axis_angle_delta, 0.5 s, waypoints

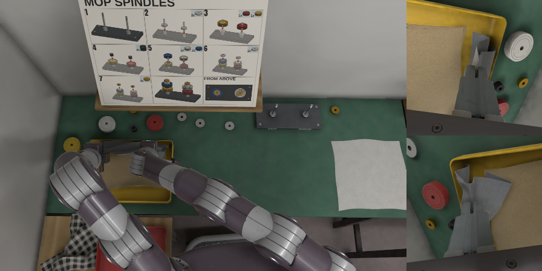R 474 245 88, 42 -4 -91, -90 7 -42, 2. L 480 417 88, 41 -4 -91, 91 -7 41, 2. Base. Camera 108 96 1287, 32 -2 -95, -7 -100 -1

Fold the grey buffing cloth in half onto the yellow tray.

right position: -2.5 0.2 -1.5; rotation: -0.33 0.90 0.28 0.1; gripper: 0.1
left position: -2.5 0.2 -1.5; rotation: -0.15 0.86 -0.49 0.8; gripper: 0.1
